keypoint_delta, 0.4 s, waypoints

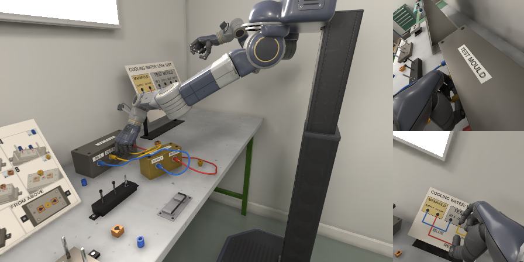R -2 51 1159, -49 87 -7, -79 -41 46, 15, tips 17 25 106, 17 68 107, 7 43 74, -10 40 66, -22 39 59. L -312 438 860, -8 98 16, 44 -11 89, 2, tips 16 -35 105, 18 -58 107, 6 -45 63, -10 -43 56, -22 -42 51. Base. Camera 1324, 0 36 93, 100 0 0

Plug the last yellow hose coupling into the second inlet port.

R501499500504503497497499501t499499500i500501500m500500500r500500500l500500500 L499500501498500496502499504t501500500i500501500m500500500r500500500l500500500 B500500500
